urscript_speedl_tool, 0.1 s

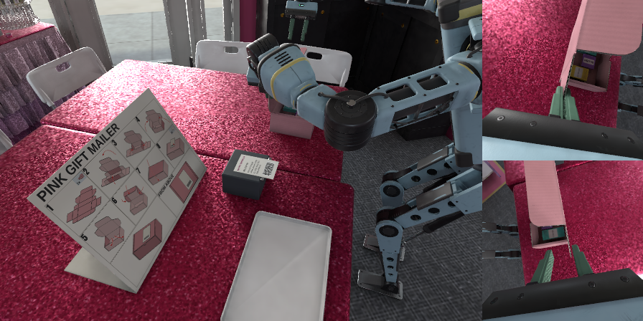R 208 422 1196, -15 86 -48, -95 0 30, 36. L 89 495 893, 16 86 48, 96 -1 -29, 2. Base. Camera 669, 0 66 75, 100 1 0

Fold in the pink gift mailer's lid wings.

speedl(in_tool([-0.111, 0.055, 0.118, 0.00, 0.00, 0.00]), a=5) # right
rq_move(171) # right
speedl(in_tool([0.000, 0.000, 0.000, 0.00, 0.00, 0.00]), a=5) # left
rq_move(255) # left
set_base([0.000, 0.000, 0.00])
